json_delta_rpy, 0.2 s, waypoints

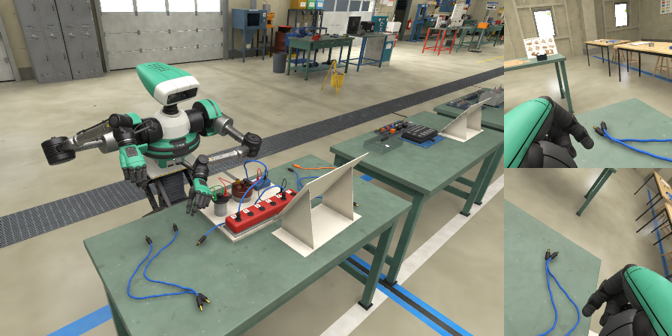R 466 -324 320, 1 1 -100, 99 -14 1, 16, tips 15 25 124, 16 68 125, 6 44 74, -10 40 66, -21 39 60. L 533 -177 174, 25 -59 -77, -93 8 -36, 15, tips 15 -25 125, 15 -68 126, 6 -44 74, -10 -40 66, -22 -39 60. Base. Camera 1429 -644 917, -67 57 -48, 63 77 4

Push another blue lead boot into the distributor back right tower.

{"right": {"position": {"x": -0.1, "y": -0.1, "z": -0.2}, "rotation": {"roll": 0.1, "pitch": 0.0, "yaw": 0.0}, "thumb": {"thumb_x": 0.0, "thumb_y": 0.3, "thumb_z": -0.2}, "index": {"index_x": -0.1, "index_y": 0.2, "index_z": 0.0}, "middle": {"middle_x": -0.1, "middle_y": -0.1, "middle_z": 0.0}, "ring": {"ring_x": -0.1, "ring_y": 0.0, "ring_z": 0.1}, "little": {"little_x": 0.3, "little_y": 0.0, "little_z": 0.1}}, "left": {"position": {"x": 9.2, "y": -10.1, "z": -69.7}, "rotation": {"roll": 16.9, "pitch": 14.7, "yaw": 9.6}, "grip": 0.17, "thumb": {"thumb_x": -0.3, "thumb_y": 0.6, "thumb_z": 0.0}, "index": {"index_x": -0.2, "index_y": -0.5, "index_z": 0.0}, "middle": {"middle_x": -0.1, "middle_y": 0.7, "middle_z": 0.3}, "ring": {"ring_x": -0.3, "ring_y": 0.4, "ring_z": 0.2}, "little": {"little_x": 0.2, "little_y": 0.0, "little_z": 0.2}}, "base": {"forward": 0.0, "left": 0.5, "turn_left": 0.0}}
